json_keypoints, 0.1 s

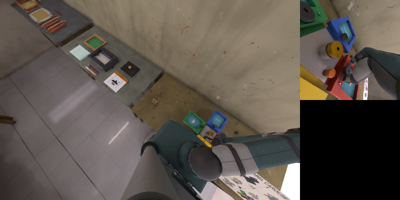R 360 -235 942, -5 -43 -90, 99 -12 0, 22, tips 15 21 125, 15 72 125, 6 44 74. Base. Camera -18 210 1854, 27 24 -93, 66 -75 0
{"arm": {"points": [366.8, -183.6, 1050.3, 339.4, -232.8, 942.2, 381.1, -237.6, 942.0], "thumb": [14.8, 20.8, 124.6], "index": [15.2, 72.2, 125.3], "middle": [6.2, 43.5, 74.0]}, "base": [0.0, 0.0, 0.000]}

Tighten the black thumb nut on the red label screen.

{"arm": {"points": [367.0, -184.0, 1049.7, 339.4, -233.6, 941.9, 381.1, -238.5, 941.7], "thumb": [14.6, 21.1, 124.9], "index": [14.7, 72.7, 125.6], "middle": [5.8, 43.7, 73.7]}}
